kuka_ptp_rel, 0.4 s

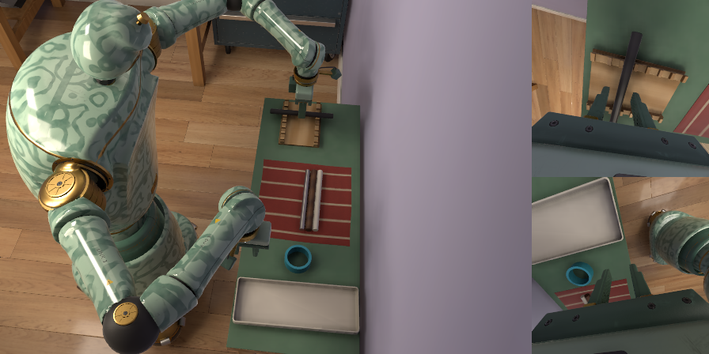R joints 115 56 -100 123 -114 98 -54, 450 -215 106, 0 8 -100, -100 0 0, 33. L joints 104 53 -98 98 119 -99 76, 542 297 44, -1 0 -100, 2 -100 0, 39. Torso joints 203. Base. Camera 555 -717 1133, -7 57 -82, 99 12 0

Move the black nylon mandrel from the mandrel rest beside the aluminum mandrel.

R: PTP_REL {A1 -0.01, A2 -0.07, A3 -0.01, A4 -0.05, A5 0.00, A6 0.00, A7 0.01}
L: PTP_REL {A1 -1.42, A2 -0.12, A3 -0.05, A4 -0.34, A5 -1.56, A6 1.42, A7 -0.70}
